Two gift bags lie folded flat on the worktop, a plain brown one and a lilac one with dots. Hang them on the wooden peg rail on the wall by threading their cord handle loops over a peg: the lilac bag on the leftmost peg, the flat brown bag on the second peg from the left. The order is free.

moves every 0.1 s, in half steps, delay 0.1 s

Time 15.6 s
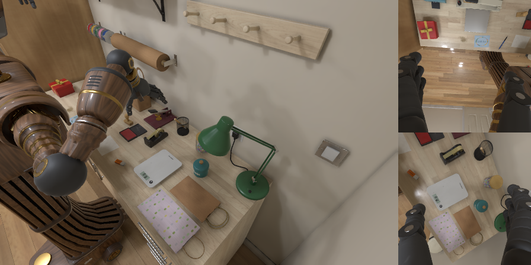C542 R450613415511591540588473538126t500425645i523574647m500574647r477574647e425593314 L276551557500600501571500430126t500576645i523426647m500426647r477426647e240535491

hold
Rt500498499i500503499m500503499r500503499
Rt500490494i500510495m500510495r500510495
Rt500481487i500520489m500520489r500520489
Rt500476482i500524484m500524484r500524484
Rt500480484i500520486m500520486r500520486
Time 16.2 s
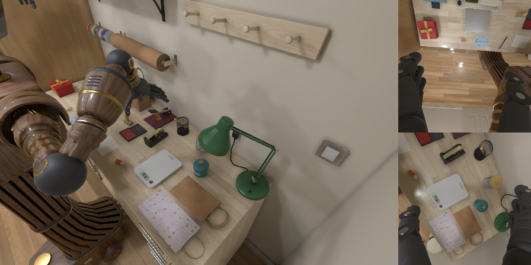C542 R450613415511591540588473538126t500411636i523590638m500590638r477590638e425593314 L276551557500600501571500430126t500576645i523426647m500426647r477426647e240535491

hold
hold
hold
hold
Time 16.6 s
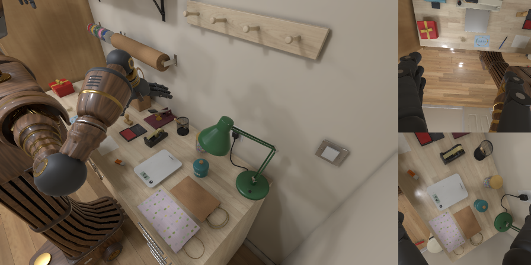C542 R450613415511591540588473538126t500398626i523602629m500602629r477602629e425593314 L276551557500600500571500430126t500576645i523426647m500426647r477426647e240535491

R500494500e500496500 L500494500
R500482500e500482500 L500482500e500482500
R500468500e500468500 L499468498e500468500
R499454498e488436496 L499454498e503458501
R497444499e473406491 L499446498e509454499
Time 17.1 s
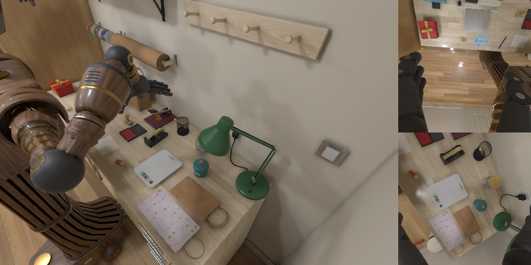C542 R450608415511591540588473538126t500398625i523602629m500602629r477602629e424584314 L276545557500600500571500430126t500576645i523426647m500426647r477426647e241528491

R498452501e485430495 L497452499e504458499
R500458500e498458501 L498460501e500460500
R501462502e503464501 L501462502e498462501
R503462501e503464501 L503460501e497460499
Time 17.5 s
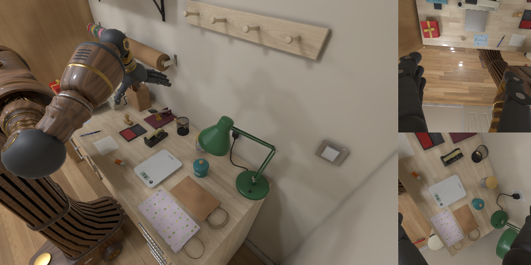C542 R449597415511591540588473538126t500398625i523602629m500602629r477602629e422570313 L276535557500600500571500430126t500576645i523426647m500426647r477426647e241519492

R502462499e506470501 L502462499e497460499
R499468498e520498506 L499470498e493464500
R497484499e524520508 L497484499e490478499
R498496501e512514504
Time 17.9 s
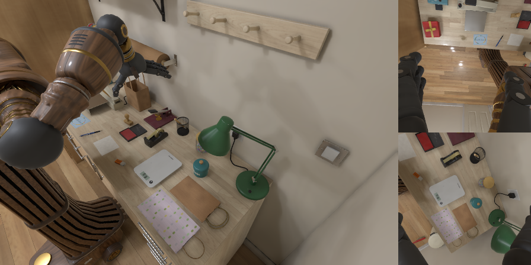C542 R450590415511591540588473538126t500398625i523602629m500602629r477602629e425569314 L276528557500600501572500430126t500576645i523426647m500426647r477426647e240512491

hold
hold
hold
R504520495493514497500t500502502i500498501m500498501r500498501 L499498498
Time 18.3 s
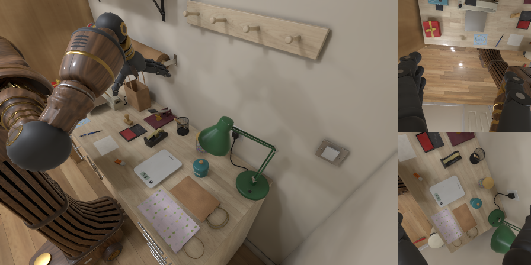C542 R450590415511591540588473538126t500398625i523602629m500602629r477602629e425570315 L276528557500600500571500430126t500576645i523426647m500426647r477426647e240512492

R510544489488528493500t500510509i500489507m500489507r500489507
R513560487486536493500t500512511i500487508m500487508r500487508e539580527
R518570488485542491500t500512510i500488508m500488508r500488508e526558521
R521580484485546491500t500514510i500490507m500490507r500490507e506506506
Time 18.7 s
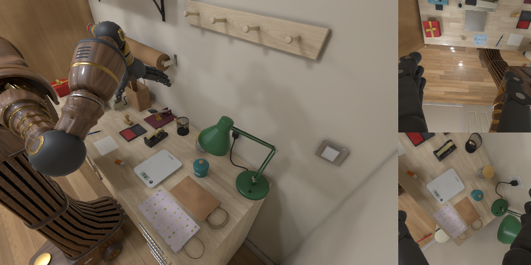C542 R452600413523593528594471520126t500405633i523592635m500592635r477592635e431582319 L276528557500600501571500430126t500576645i523426647m500426647r477426647e240512491

R521588477485550491500t500508506e500492500
R518586474487550492500t500507504i500493504m500493504r500493504e498482501
R518580474492548491500t500506504i500493504m500493504r500493504e499478503
R521578470493546490500t500510505i500493503m500493503r500493503e508506504
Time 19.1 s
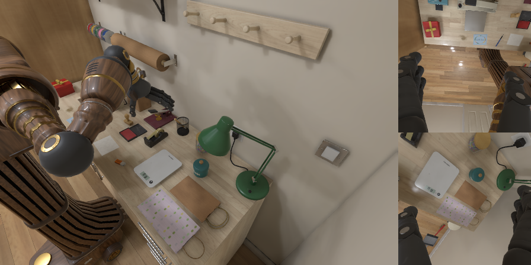C542 R458622407536593505592465484126t500416640i523582642m500582642r477582642e431578319 L276528557500600500571500430126t500576645i523426647m500426647r477426647e240512491

R526582466495548489500t500503502i500497502m500497502r500497502e509524506
R531588463497550488500t500511505i500494503m500494503r500494503e508518504
R532588458500550486500t500498499i500501500m500501500r500501500e505512504
R533584455501550483500t500498499i500501500m500501500r500501500e503520501
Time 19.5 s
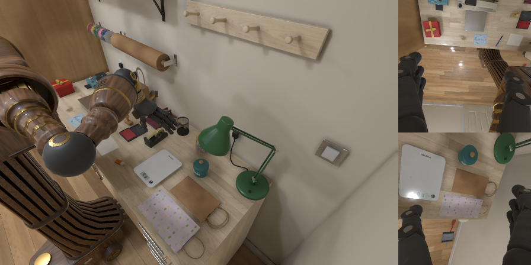C542 R464639399543590489579457456126t500423644i523577645m500577645r477577645e433583320 L276528557500600500571500430126t500576645i523426647m500426647r477426647e240512492

R529578453504546481500i500502499m500502499r500502499e500524500 Le497498499
R529576450504544481500e491548494
R531574449506542480500e481576486
R534576446506540480500e469598482
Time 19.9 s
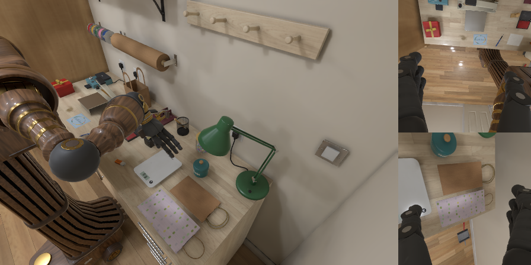C542 R471657388549584475551449431126t500420642i523579644m500579644r477579644e431594319 L276528557500600500571500430126t500576645i523426647m500426647r477426647e240512492

R536572443507540478500e468584485
R540570440509540477500e467572486
R544568440510540479500e466570489
R550564441512540478500
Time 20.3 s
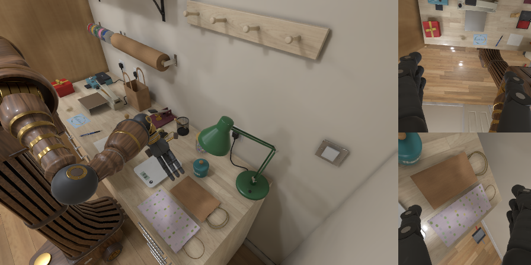C542 R481675373552577463514449415126t500419642i523579644m500579644r477579644e424612316 L276528557500600501571500430126t500576645i523426647m500426647r477426647e240512491

R555560442515542476500
R562558445517542475500
R570556454521544474500
R572556464524548475500
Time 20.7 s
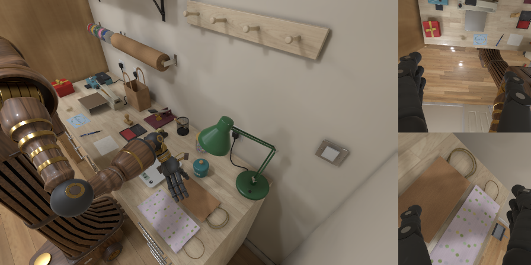C542 R493687362552573456481459411126t500419642i523579644m500579644r477579644e417628318 L276528557500600500571500430126t500576645i523426647m500426647r477426647e240512491

R571552480525546476500
R565548498526540481500
R555542511523530485500
R545534518518522488500
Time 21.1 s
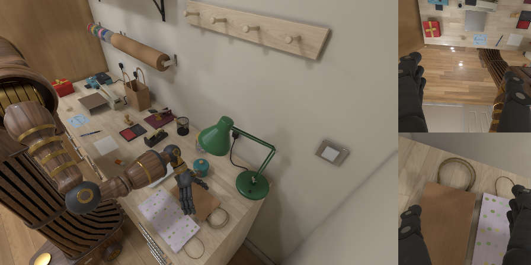C542 R508699358548574452447481417126t500419642i523579644m500579644r477579644e415644332 L276528557500600501571500430126t500576645i523426647m500426647r477426647e240512491

R535526513513514491500
R522520505508508495500
R510510501
R503502501
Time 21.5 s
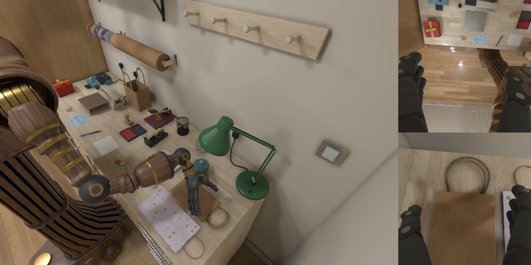C542 R514705360547575454438491422126t500419642i523579644m500579644r477579644e416648339 L276528557500600500571500430126t500576645i523426647m500426647r477426647e240512491

hold
hold
hold
hold
R509506492
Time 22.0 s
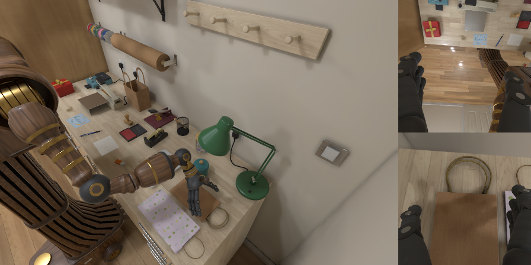C542 R514705360547575454438491422126t500419642i523579644m500579644r477579644e416648339 L276528557500600500571500430126t500576645i523426647m500426647r477426647e240512491

R517514482
R517520479
R517524482500498500500
R513524487
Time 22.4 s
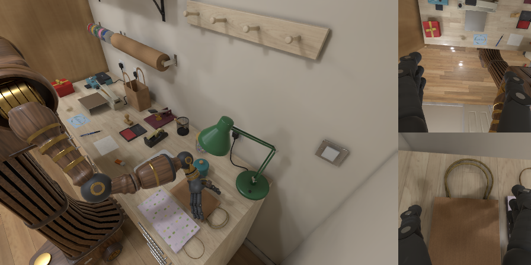C542 R517709357547575454439491422126t500419642i523579644m500579644r477579644e417649341 L276528557500600500571500430126t500576645i523426647m500426647r477426647e240512491

R507522493
R503518498
R502514499
hold
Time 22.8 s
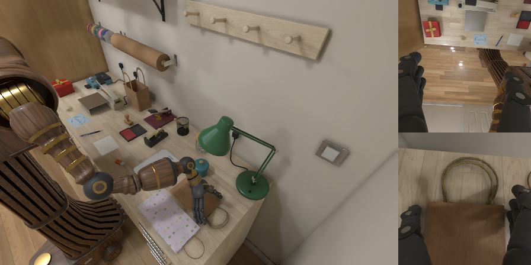C542 R519714355547575454439491421126t500419642i523579644m500579644r477579644e417650344 L276528557500600500571500430126t500576645i523426647m500426647r477426647e240512491

R499502498
hold
hold
R498500501t500507503i500496502m500496502r500496502
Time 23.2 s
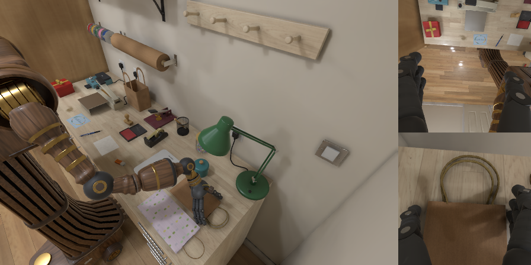C542 R519714355548575455439491421126t500419642i523579644m500579644r477579644e417650343 L276528557500600500571500430126t500576645i523426647m500426647r477426647e240512491

R497500502t500515503i500488503m500488503r500489503
Rr500489503
Rt500509502i500490501m500490501
Rt500496499i500488500m500488500r500497501
